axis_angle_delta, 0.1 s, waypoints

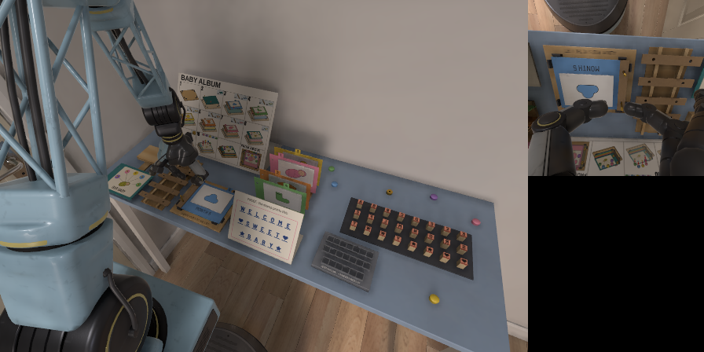R 524 184 890, 1 0 -100, 10 99 0, 24, tips 0 -25 158, 30 124 157, 0 22 160, -30 123 159. Base. Camera 51 -281 1540, 63 26 -73, 34 -94 -4

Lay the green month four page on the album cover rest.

position: 0.0 0.0 0.0; rotation: -0.52 0.86 -0.01 0.4; gripper: 2.7; thumb: 0.0 -0.4 0.4; index: 0.0 -0.2 0.2; middle: 0.0 0.4 0.3; ring: 0.0 0.0 -0.1
base: -0.1 0.0 0.0
